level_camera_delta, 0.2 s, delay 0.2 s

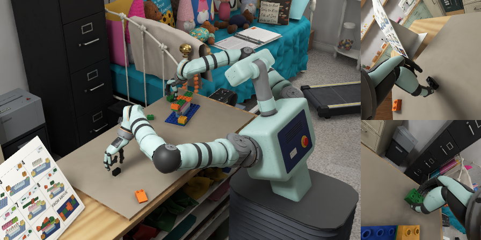R -45 1058 1926, 0 100 0, -62 0 78, 27, tips 13 20 104, 20 59 105, 5 59 105. L -250 1034 1353, 0 100 0, 68 0 73, 31, tips 13 -9 104, 13 -69 105, 5 -37 63. Base. Camera 1092, 0 53 85, 100 1 0

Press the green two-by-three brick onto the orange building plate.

R509454480500491501485t501512497i499492498m500493498 L500500500500500500501t500500500i500500500m500500500 B500500500
